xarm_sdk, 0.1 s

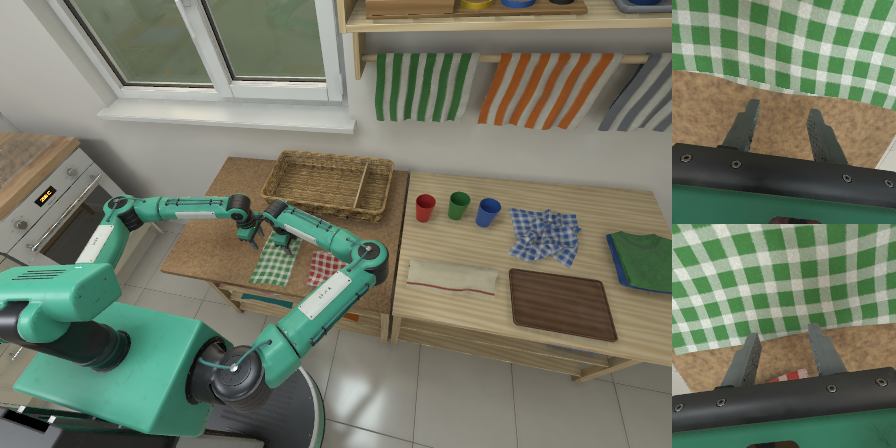R 570 -122 49, 0 1 -100, 100 -1 0, 50. L 570 15 53, 0 0 -100, -100 2 0, 50. Base. Camera 20 -543 1038, 55 22 -80, 23 -97 -11
right.set_servo_cartesian([569.9, -121.9, 49.3, 179.8, -0.6, 89.1])
right.set_gripper_position(387)
left.set_servo_cartesian([569.7, 15.4, 53.3, -179.9, -0.1, -91.2])
left.set_gripper_position(387)
base.move(0.0, 0.0, 0.0)

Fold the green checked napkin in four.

right.set_servo_cartesian([569.8, -122.2, 47.3, 179.8, -0.6, 89.2])
left.set_servo_cartesian([568.7, 13.0, 47.4, -179.9, -0.1, -91.1])
base.move(0.0, 0.1, 0.0)
